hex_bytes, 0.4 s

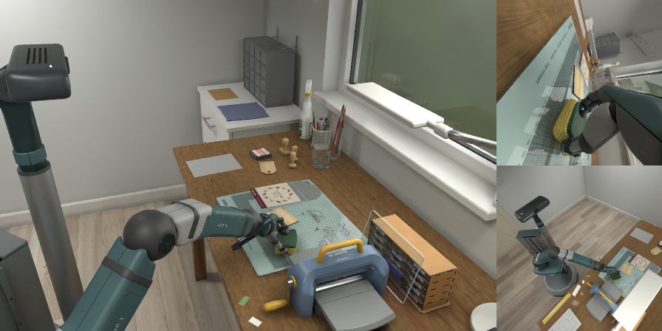R 104 819 1029, 57 82 8, 3 -13 99, 59, tips 14 9 125, 20 86 125, 4 79 125. Camera 851, 0 47 88, 100 1 0

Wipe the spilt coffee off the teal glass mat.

7A983686F8018008018B2800800800800800800800800800
